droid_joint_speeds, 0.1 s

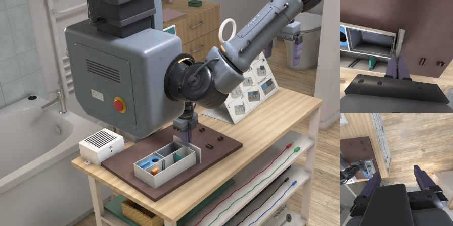R joints 141 29 -129 102 -72 40 154, 485 -207 529, 0 0 -100, 0 -100 0, 94. L joints 70 32 -107 96 -63 -20 57, 406 158 94, 1 0 -100, 100 -8 1, 8. Torso joints 696. Base. Camera -851 -981 1203, 62 61 -50, 67 -74 -6

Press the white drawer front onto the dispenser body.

[0.00, 0.00, 0.00, 0.00, 0.00, 0.00, 0.00, 0.00, -0.01, -0.01, 0.02, -0.07, -0.01, 0.11, -0.05, 0.58, 0.001, 0.000, 0.000, 0.00]
